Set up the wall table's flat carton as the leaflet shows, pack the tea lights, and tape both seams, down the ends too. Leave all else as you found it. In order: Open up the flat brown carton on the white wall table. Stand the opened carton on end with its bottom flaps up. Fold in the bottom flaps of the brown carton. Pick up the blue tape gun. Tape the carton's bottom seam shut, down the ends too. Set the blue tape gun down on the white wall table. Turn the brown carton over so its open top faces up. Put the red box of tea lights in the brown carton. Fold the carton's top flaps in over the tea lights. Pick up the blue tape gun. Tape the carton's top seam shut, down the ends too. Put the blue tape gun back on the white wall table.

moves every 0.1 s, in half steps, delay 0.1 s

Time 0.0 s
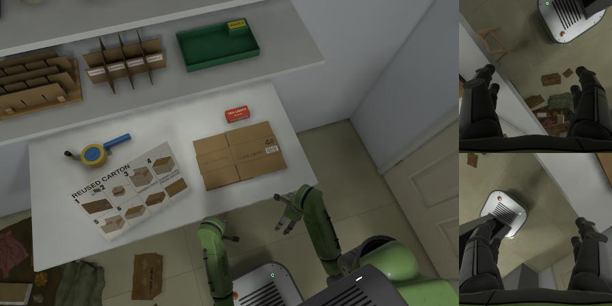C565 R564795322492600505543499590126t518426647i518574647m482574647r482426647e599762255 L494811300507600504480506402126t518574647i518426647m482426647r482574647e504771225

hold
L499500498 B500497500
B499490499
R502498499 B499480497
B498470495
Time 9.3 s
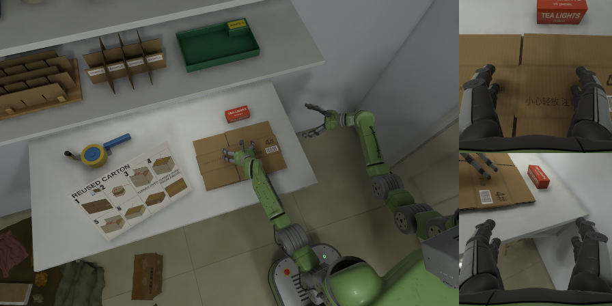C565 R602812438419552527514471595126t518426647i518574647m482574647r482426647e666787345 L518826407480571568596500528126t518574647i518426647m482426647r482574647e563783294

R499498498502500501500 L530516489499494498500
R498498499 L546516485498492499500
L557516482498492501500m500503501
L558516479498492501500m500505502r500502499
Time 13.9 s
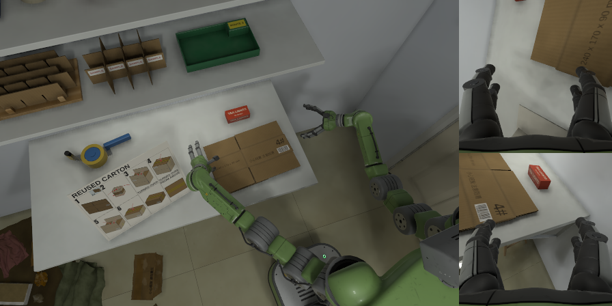C565 R601812438419552528513470595126t518426647i518574647m482574647r482426647e665787344 L476817392499573568552559438126t518574647i518426647m482426647r482574646e535770297

R495498526500498500500 L529508500500496500500
R493500533500496500500 L530502497500494500500
R492498536 L532500495500492500500r500501500
R495500533500498500500 L533500493500492500500
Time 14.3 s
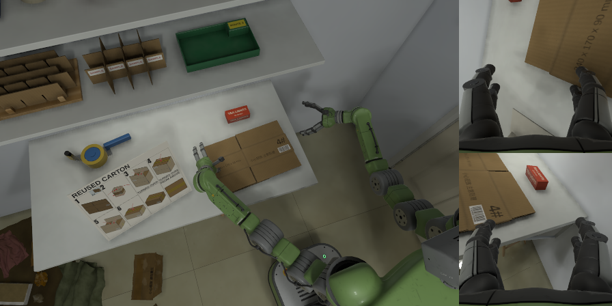C565 R599812443418551526512471595126t518426647i518574647m482574647r482426647e664782350 L482820392497573569553559440126t518574647i518426647m482426647r482573647e539774295

R498504521 L535500492502494499500
R499510513 L537500491502492499500r500503499
R501516504500500500500 L537500491500490500500
R500516500 L535500492500490500500
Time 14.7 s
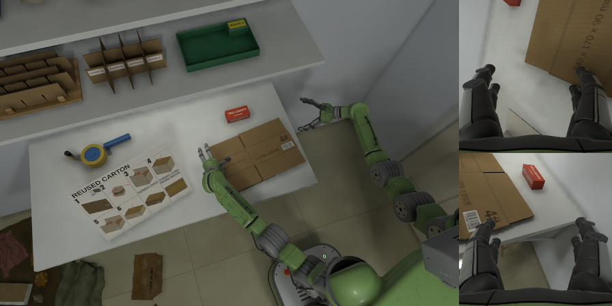C565 R598813448418551525511471595126t518426647i518574647m482574647r482426647e663776356 L488820391493573569557559443126t518574647i518426647m482426647r482572647e546778292

R501510498 L524500495r500504499
hold
hold
Lr500503498
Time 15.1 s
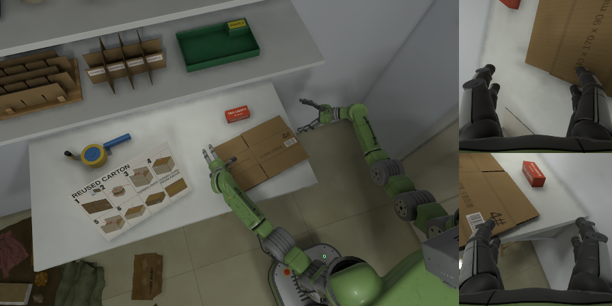C565 R598816448418551525511471595126t518426647i518574647m482574647r482426647e663775357 L493820390490573568559559445126t518574647i518426647m482426647r482574647e550780290

R499500498
R491518496
R480536495
R474538491 L501500502
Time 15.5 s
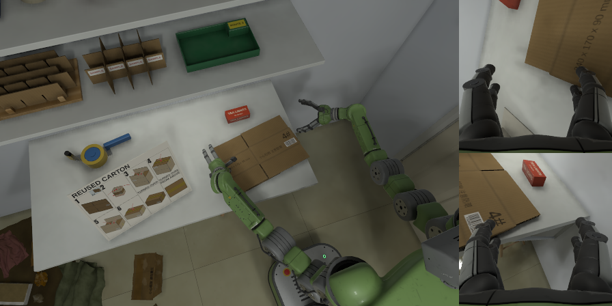C565 R597818448418551525511471595126t518426647i518574647m482574647r482426647e663775357 L493820390490573568559559445126t518574647i518426647m482426647r482573647e550780290

R478522490 L499500504
R482510487 L504502505r500503499
R484500488 L507502504503498497500
R484486488 L502504499510498483500r500501500
